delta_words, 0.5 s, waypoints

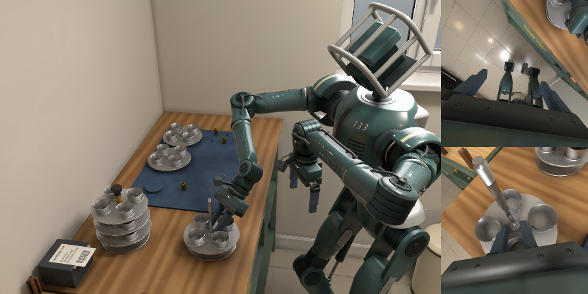R -52 950 1108, -57 74 -36, -54 -1 84, 27. L 207 786 1037, 0 100 0, -30 0 95, 110. Base. Camera 1021, -2 51 86, 100 4 0

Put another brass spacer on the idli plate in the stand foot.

R right 6 up 34 away 61 cw 2 tipleft 1 L right 0 B500500500
